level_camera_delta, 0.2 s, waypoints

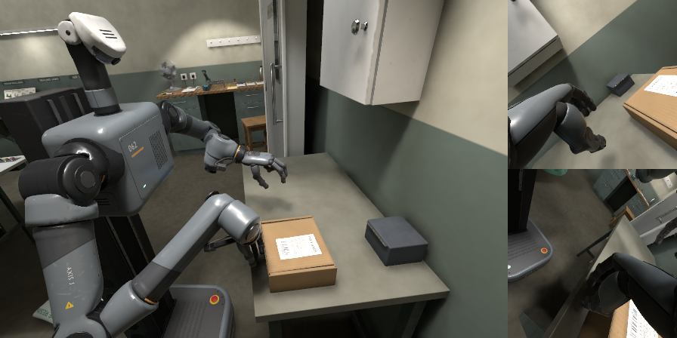R -50 549 475, 19 98 -11, -13 14 98, 20, tips 17 29 124, 25 65 125, 6 65 124, -14 65 121. L 35 426 694, 42 90 -6, -90 43 13, 50, tips 16 -13 124, 27 -80 124, 6 -80 125, -13 -40 66. Base. Camera 589, -4 47 88, 100 8 0

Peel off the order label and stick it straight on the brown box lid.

R513501501500500500501t500500500i500500500m500500500r500500500 L501500500500500500501t500500500i500500500m500501500r500500500 B499500500
